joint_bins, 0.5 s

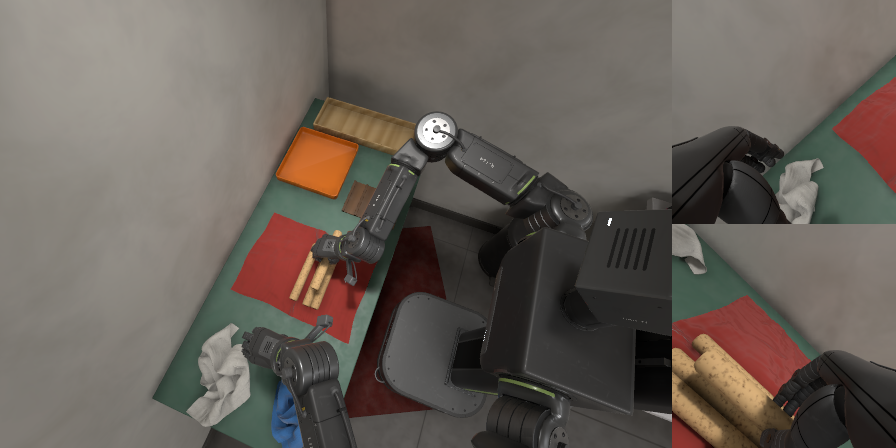R joints 95 22 -110 106 50 -70 94, 514 -28 887, 0 1 -100, 100 3 0, 20, tips 13 22 104, 17 55 106, 3 55 105, -11 53 102, -23 50 92. L joints 123 58 -116 114 75 -65 61, 521 220 1051, 1 1 -100, -100 0 -1, 81, tips 13 10 103, 18 -89 104, 3 -90 105, -11 -90 102, -24 -88 86. Torso joints 677. Base. Camera 383 213 1783, 15 -36 -92, -93 -36 -1

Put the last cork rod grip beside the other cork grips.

123 107 121 110 127 131 134 16 128 128 128 128 128 128 128 128 128 128 128 128 128 128 128 129 128 129 127 130 127 127 255 128 128 128 128 128 128 128 128 128 128 128 128 128 128 128 126 128 128 128
